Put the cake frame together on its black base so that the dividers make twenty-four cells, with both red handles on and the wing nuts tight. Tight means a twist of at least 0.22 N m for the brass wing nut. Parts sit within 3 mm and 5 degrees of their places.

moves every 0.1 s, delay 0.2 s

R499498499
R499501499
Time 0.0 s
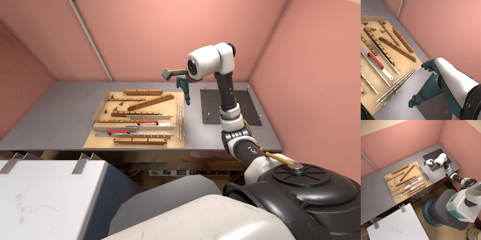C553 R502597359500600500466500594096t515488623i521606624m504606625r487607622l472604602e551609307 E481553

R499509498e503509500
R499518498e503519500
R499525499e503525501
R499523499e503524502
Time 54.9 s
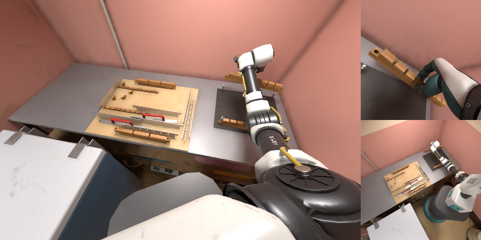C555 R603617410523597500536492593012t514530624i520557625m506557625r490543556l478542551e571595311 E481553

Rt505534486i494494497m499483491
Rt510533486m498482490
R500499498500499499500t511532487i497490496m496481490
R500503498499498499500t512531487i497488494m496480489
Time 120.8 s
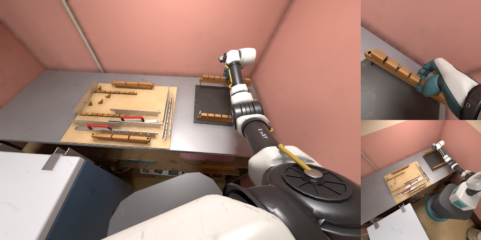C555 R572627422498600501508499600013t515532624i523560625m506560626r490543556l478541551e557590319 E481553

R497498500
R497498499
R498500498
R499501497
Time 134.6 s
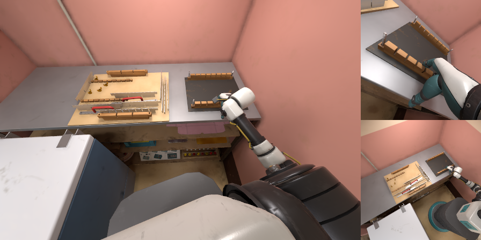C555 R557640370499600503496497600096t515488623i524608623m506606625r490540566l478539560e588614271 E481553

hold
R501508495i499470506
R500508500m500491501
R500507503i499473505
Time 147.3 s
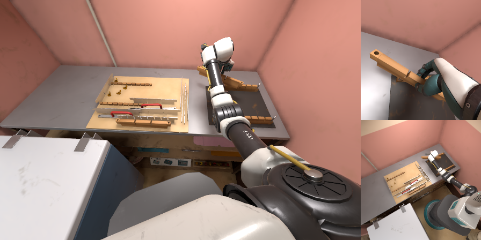C555 R557616415500600500555500583013t515532624i524560625m506560625r490542556l478542551e542594319 E481553

E473485
E443468
E417453
E409449
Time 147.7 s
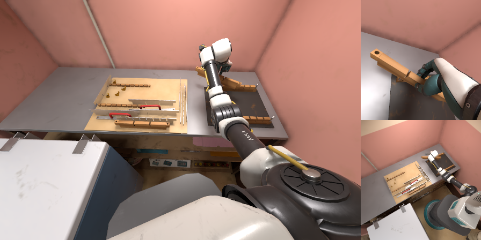C554 R552616417500600500553500585013t515532624i524560625m506560625r490543556l478542551e539595319 E479552

E424457
E452473
hold
hold
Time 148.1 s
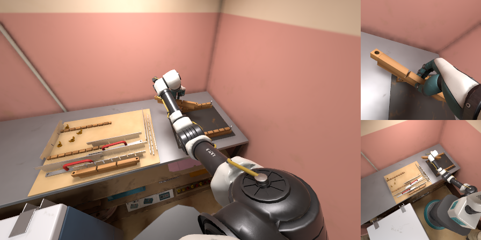C542 R486620421500600500521500598013t515532624i524560625m506560625r490543556l478542551e507599325 E459541

hold
hold
Rt503520493m500492497
hold
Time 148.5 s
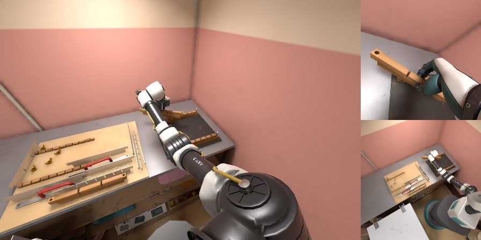C540 R470621419500600500513500599013t515532624i524560625m506560625r490543556l478542551e499600325 E455538

R508497499500503500500
R526497500500510500500
R543498500500517500500
R550497501501520500500
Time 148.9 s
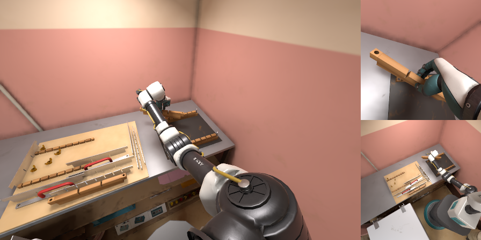C540 R472621419500600500516500599013t515532624i524560625m506560625r490543556l478542551e500600325 E455538

R551497501501520500500
R550497501500520500500
R549498501500520500500
R549498501500520499500
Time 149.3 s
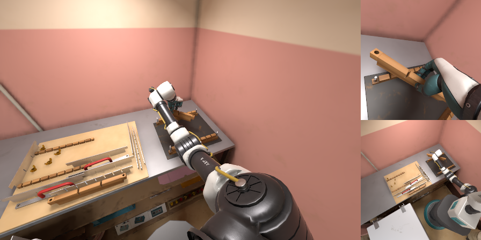C540 R492621420500600501542499591013t515532624i524560625m506560625r490543556l478542551e509602327 E455538

R550497500500520499500
R550497500500520499500
R550497501500520500500
R549497501500519500500
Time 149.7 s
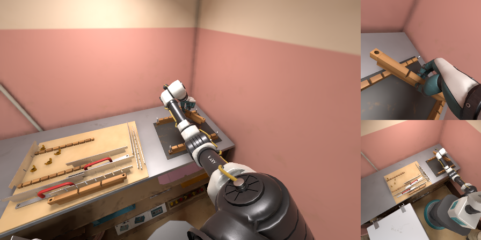C540 R512622421500600501566499575013t515532624i524560625m506560625r490543556l478542551e519602330 E455538

R550497501500519500500
R550498500500520499500
R545501500501518499500
R533508499501514499500
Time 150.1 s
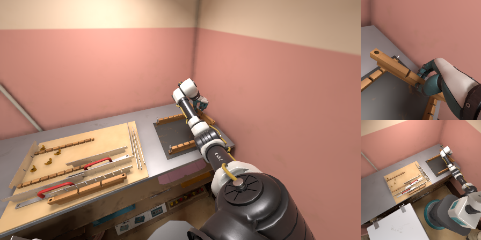C540 R533622422500600500584500554013t515532624i524560625m506560625r490543556l478542551e528598332 E455538

R520513499500508500500
R509508499500504500500
hold
hold
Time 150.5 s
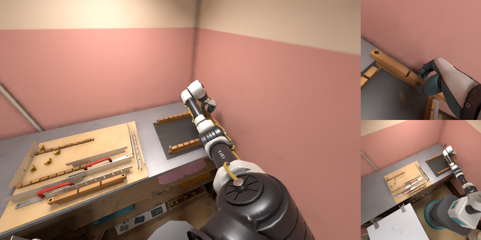C540 R545626423501600500592499539013t515532624i524560625m506560625r490543556l478542551e532595334 E455538

hold
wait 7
R500497497
hold
hold
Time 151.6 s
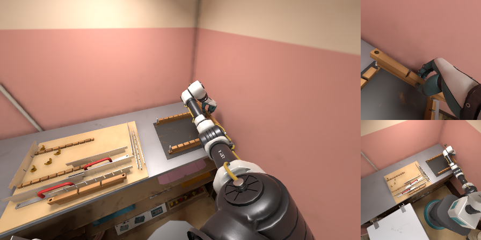C540 R545626423501600501592499538013t515532624i524560625m506560625r490543556l478542551e533595334 E455538

hold
R501501497499499499500
R503504497498499499500
R502508497
R501508498
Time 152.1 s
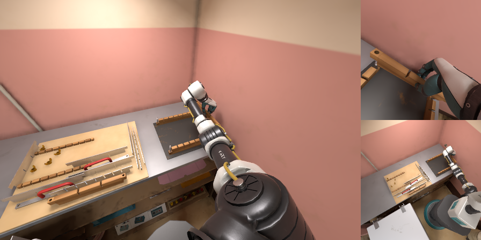C540 R545626423501600500592499539013t515532624i524560625m506560625r490543556l478542551e533596334 E455538

R500510498
R500509498
R500505497
hold
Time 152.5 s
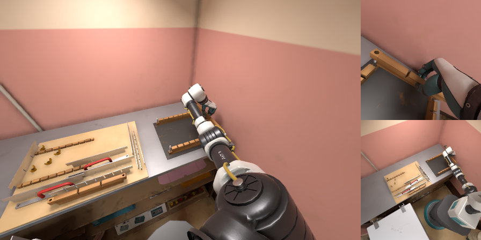C540 R546631423502600499592499539013t515532624i524560625m506560625r490543556l478542551e533596333 E455538

hold
R500497498
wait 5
R499499499
R498500500500500499500
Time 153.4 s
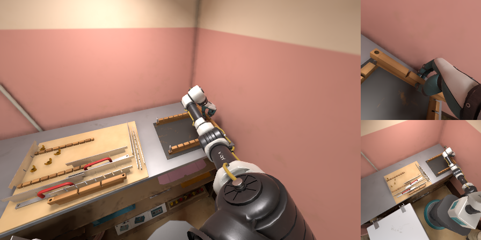C540 R546633422502600499592499539013t515532624i524560625m506560625r490543556l478542551e533597333 E455538

R498500499
R499499496i497488495
R502498495
R504498496
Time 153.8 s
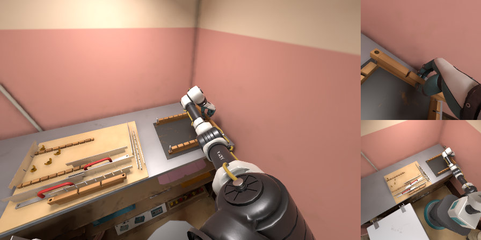C540 R545634423503600498592498539013t515532624i524560625m506560625r490543556l478542551e531597333 E455538

R503498499
R502499499
R500498500
R499498500
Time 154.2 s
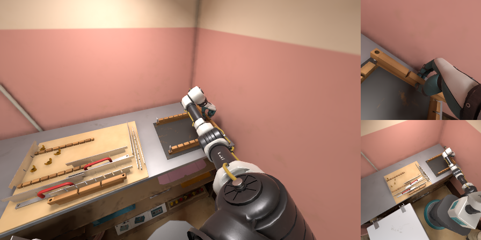C540 R546634422503600498592498539013t515532624i523560625m506560625r490543556l478542551e532597333 E455538

R499500498
R500501497
R500500497
R500498497
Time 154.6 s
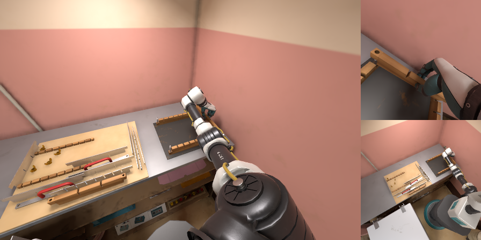C540 R546635423503600498592498539013t515532624i523560625m506560625r490543556l478542551e531597333 E455538

hold
hold
Rt502520493i499489496
hold
hold
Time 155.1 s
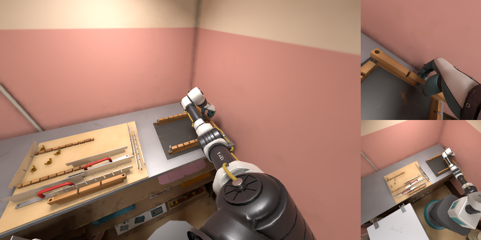C540 R546635423503600499592498539013t515532624i523560625m506560625r490543556l478542551e532598333 E455538

hold
hold
R499500499501499501500
R499502500
R499503498
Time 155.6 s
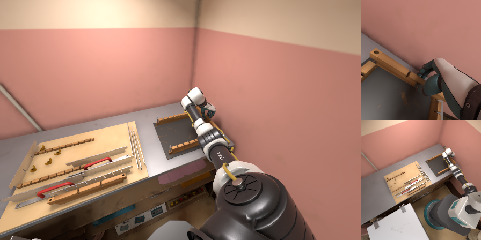C540 R546635423503600499592498539013t515532624i524560625m506560625r490543556l478542551e532598333 E455538

R500502496
R501501496
R502499496
R502498498
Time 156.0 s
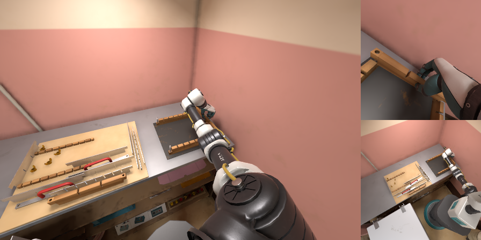C540 R546637423502600499592499540013t515532624i524560625m506560625r490543556l478542551e532598332 E455538

R502498499
R501498500
R499498500
R498499499
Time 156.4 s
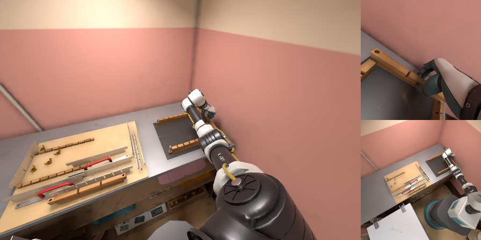C540 R546638423502600499592499540013t515532624i524560625m506560625r490543556l478542551e533599332 E455538

R498499498
R499500496
R500501495
R502500496
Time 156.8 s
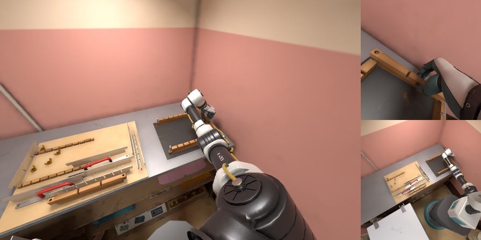C540 R546639423502600499592499540013t515532624i524560625m506560625r490543556l478542551e532598332 E455538

R503500498
R502499500
R501498500
R499498500
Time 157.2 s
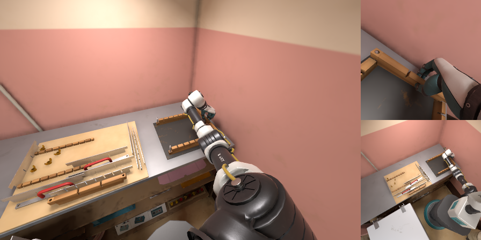C540 R546640422502600499592499540013t515532624i524560625m506560625r490543556l478542551e533599331 E455538

R498498499
R498499497
R498499496
R500500496
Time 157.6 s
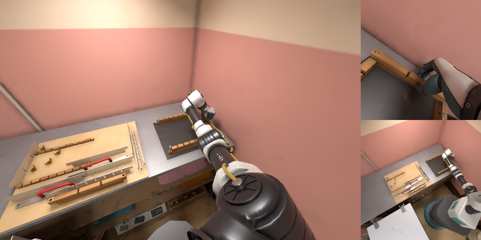C540 R546640423502600499592498540013t515532624i524560625m506560625r490543556l478542551e531598332 E455538

R501500498
hold
R501498498
hold
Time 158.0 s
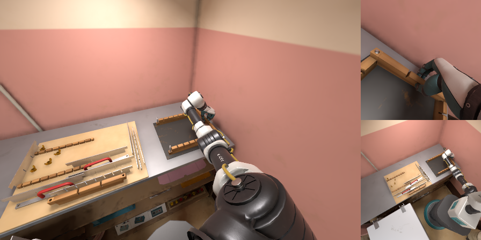C540 R546641423502600499592499540013t515532624i524560625m506560625r490543556l478542551e532599332 E455538

hold
R500497498
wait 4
R499502499
R499506500499500500500
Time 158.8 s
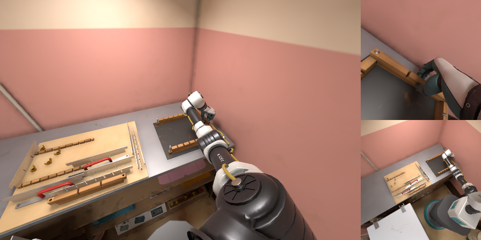C540 R546641423502600499592499540013t515532624i524560625m506560625r490543556l478542551e532599332 E455538

R499508499
R500507497
R501505497
hold
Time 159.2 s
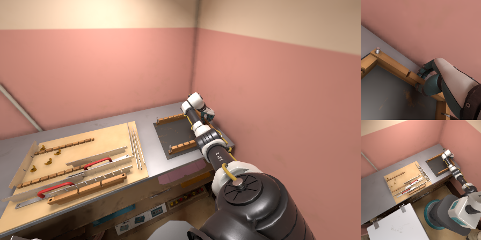C540 R546644423502600498592499540013t515532624i524560625m506560625r490543556l478542551e530598332 E455538

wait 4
R500499498t501510497i499494498m500496498
Rt499500500i500499500m500499500
Rt500498500i500502500m500502500
Rt500496500i500504500m500504500
Rt500496500i500506500m500507500r500499502l500499501
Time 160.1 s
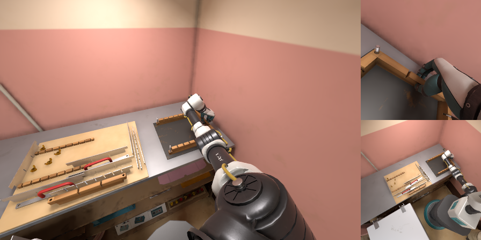C540 R546645423502600498592499540015t515530624i524560625m506560626r490543556l478542551e530599332 E455538

Rm500505500r500500504l501498505
Rt500499500r500499504l500499504
Rr500497504l501498504
R500494498r500498504l501499504
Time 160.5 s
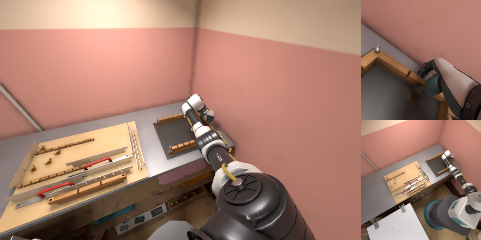C540 R546646423502600498592499540026t515526624i524566625m506567625r490543559l478540554e530599332 E455538

R500489498r500499505l501499504
R500481498
R500474497
R500468498r500500501
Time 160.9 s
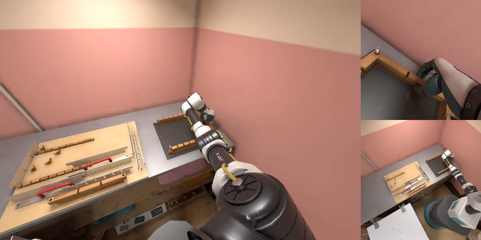C540 R546643423502600498592499540026t515526624i524566625m506567625r490540565l479539559e530599332 E455538

R500462498
R501466498
R500482498
R500494498
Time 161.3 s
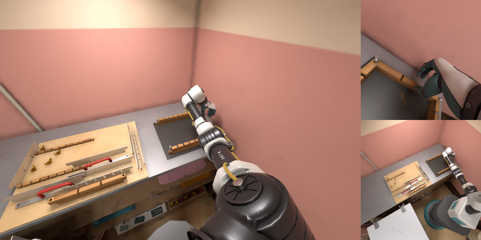C540 R546631423502600499592499540026t515526624i524566625m506567625r490540566l479539559e532597333 E455538

hold
hold
B500500502
B499498508
B499497517
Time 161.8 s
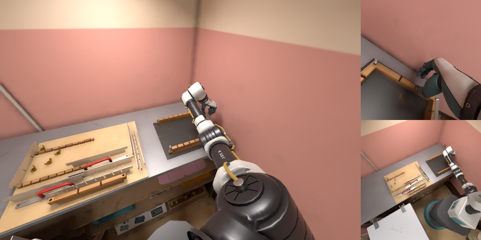C540 R546628423502600498592499540026t515526624i524566625m506567625r490540566l479539559e532595334 E455538

B498495527
B498493536
B497491544
B496490552
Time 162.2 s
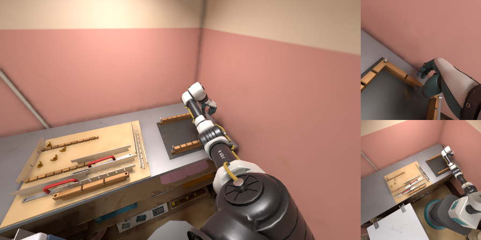C540 R546628423502600498592499540026t515526624i524566625m506567625r490540566l479539559e532595334 E455538

B496489559
B496487565
B496486571
B495485576
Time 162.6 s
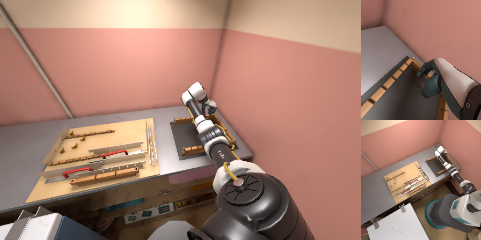C540 R546628423502600498592499540026t515526624i524566625m506567625r490540566l479539559e532595334 E455538

B495485578
B495484582
B495484584
B495484583
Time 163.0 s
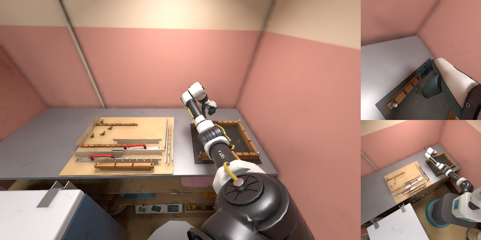C540 R546628423502600498592499540026t515526624i524566625m506567625r490540566l479539559e532595334 E455538

B495484582
R500498498 B495485581
B495485578
B495486575
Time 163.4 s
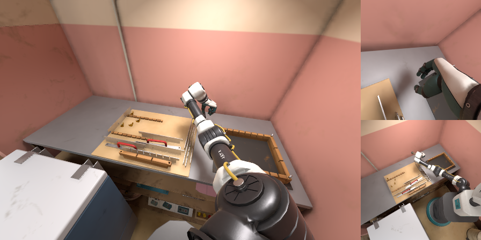C540 R546628423502600498592499540026t515526624i524566625m506567625r490540566l479539559e532595334 E455538

B496487569
B496487565
B496489558
B497490551
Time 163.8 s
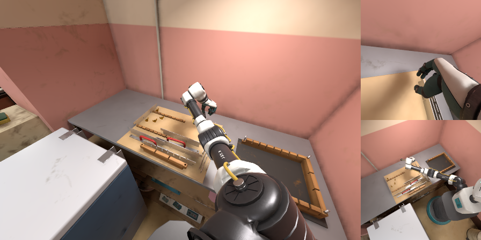C540 R546628423502600498592499540026t515526624i524566625m506567625r490540566l479539559e532595334 E455538

B497492543
B498493534
B498495525
B499497516
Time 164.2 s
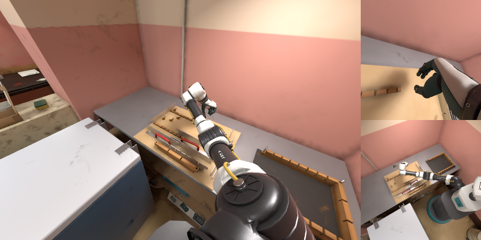C540 R546628423502600498592499540026t515526624i524566625m506567625r490540566l479539559e532595334 E455538

hold
hold
hold
hold
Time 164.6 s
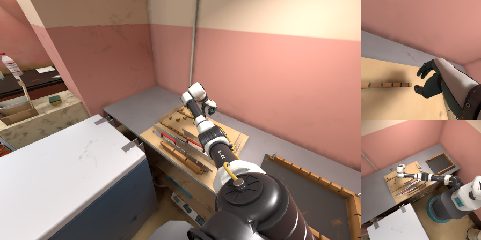C540 R546629423502600498592499540026t515526624i524566625m506567625r490540566l479539559e532596334 E455538

hold
R495498501500492500500t500503500i499499500m500498500
R490498504500484500500t501509498i499496499m500495498r500500498l500501499
R487498505500480500500t501505499i500498499m500498499r499500500l500501500
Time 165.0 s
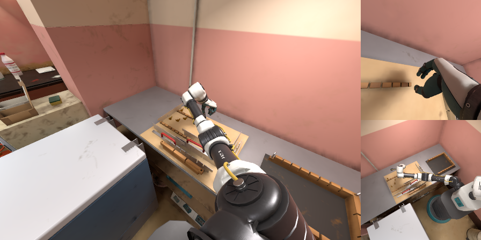C540 R546628423502600498592499540026t515526624i524566625m506567625r490540566l479539559e532595334 E455538

R486498504500480500500t500499500i500500501m500500501r500500501l500500501
R485497504501480500500i500501501m500502501r500500501
R485498503501480501500
R484498502500480501500
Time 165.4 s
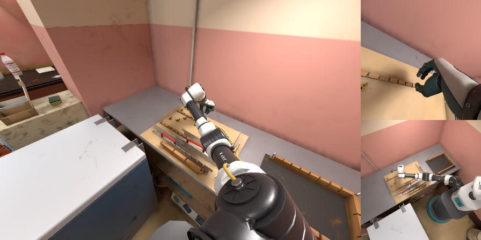C540 R541628425503600498579499561018t515532623i524564625m506564625r490540566l479539559e535598332 E455538

R483498501500480501500
R482498500500480500500
R482498499500480500500
R482498498500480500500
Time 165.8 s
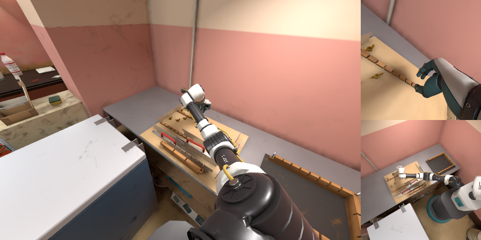C540 R534628427502600499559499581021t515529624i523565626m506565625r490540566l479539560e538600330 E455538

R481497497501480501500
R481498495500480501500
R481498493500480501500
R480498492500480501500
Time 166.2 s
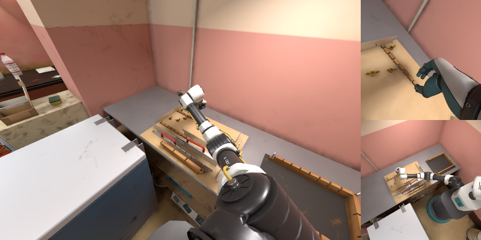C540 R527628427503600500533499594021t515529624i523565626m506565625r490540566l479539560e542602329 E455538

R480498491500480500500
R480498490500480500500
R481498489500480501500
R481498488500480501500
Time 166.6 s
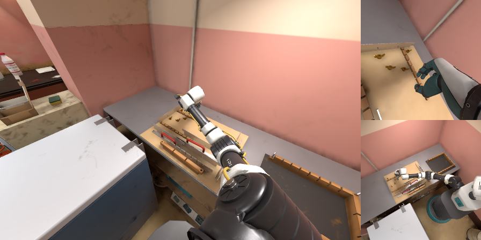C540 R519629424502600500505499600021t515529624i523565626m506565625r490540566l479539560e546603327 E455538

R481498486500480501500
R481498485500480500500
R482497484500480500500
R483498483500481501500
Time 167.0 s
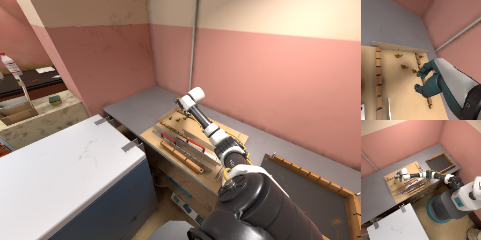C540 R510629419501600501473499596021t515529624i523565626m506565625r490540566l479539560e551603325 E455538

R484498481500480501500
R484498480500480500500
R486498481500481500500
R491498487499488500500
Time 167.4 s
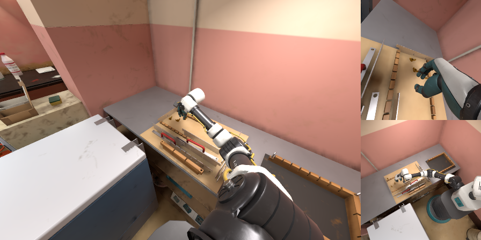C540 R504629413501600501451499587021t515529624i523565626m506565625r490540566l479539560e554602325 E455538

hold
hold
hold
hold
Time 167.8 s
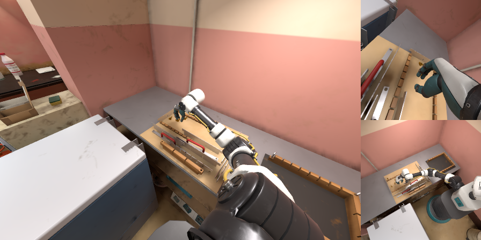C540 R500628408501600501436500577021t515529624i523565626m506565625r490540566l479539560e557601324 E455538

hold
hold
R499498500
hold
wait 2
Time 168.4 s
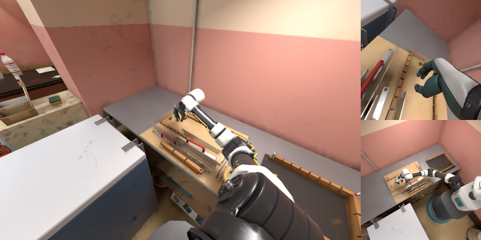C540 R500629409501600501436500577021t515529624i523565626m506565625r490540566l479539560e556601324 E455538

R495498490501492500500
R490498481500484501500
R488498476500480500500
R489497476500480500500
